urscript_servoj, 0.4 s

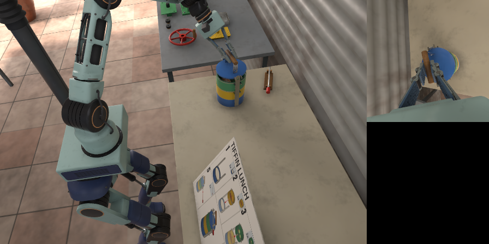R joints -63 38 -26 85 -24 55 139, 555 296 242, 47 -35 -81, -88 -20 -43, 16. Torso joints 367. Base. Camera 354 -597 945, -3 64 -77, 99 -10 -12
servoj([-1.0916, 0.6614, -0.4533, 1.4790, -0.4250, 0.9671, 2.4308])
rq_move(225)
set_torso([0.367])
set_base([0.000, 0.000, 0.0000])

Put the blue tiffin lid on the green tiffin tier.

servoj([-1.0925, 0.6736, -0.4537, 1.4928, -0.4268, 0.9424, 2.4414])
rq_move(255)
set_base([0.000, 0.000, 0.0002])
